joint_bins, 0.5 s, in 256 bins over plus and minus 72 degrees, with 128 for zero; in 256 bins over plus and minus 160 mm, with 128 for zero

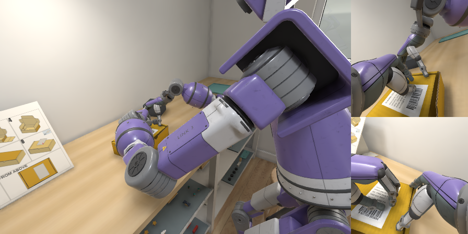R joints 49 17 -22 98 23 -70 34, 578 -91 78, 6 34 -94, 100 -4 5, 96, tips 15 -13 123, 20 102 125, 4 106 126, -13 107 122. L joints 67 28 -57 85 83 -33 -25, 547 -40 84, 9 -47 -88, -54 71 -44, 10, tips 17 -33 125, 21 -58 125, 4 -58 125, -13 -59 121. Torso joints 449. Base. Camera 55 566 516, 44 -77 -45, -88 -48 -4

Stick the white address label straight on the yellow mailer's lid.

128 128 128 128 128 128 128 255 128 128 128 128 128 128 128 128 128 128 128 128 138 112 136 93 145 117 100 36 126 127 128 128 128 128 128 128 128 128 128 128 128 128 128 128
